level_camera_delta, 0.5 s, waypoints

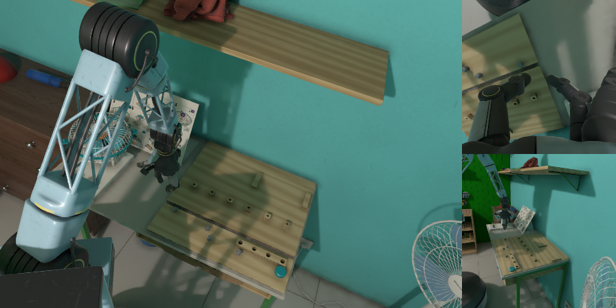R -117 1012 802, -2 100 1, -69 -2 72, 30, tips 0 -28 176, 30 125 157, 0 25 178, -30 125 157. Camera 1151, 10 71 70, 99 -14 0

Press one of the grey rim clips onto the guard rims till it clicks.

R533544477500507498501t500500500i500500500m500501500r500500500
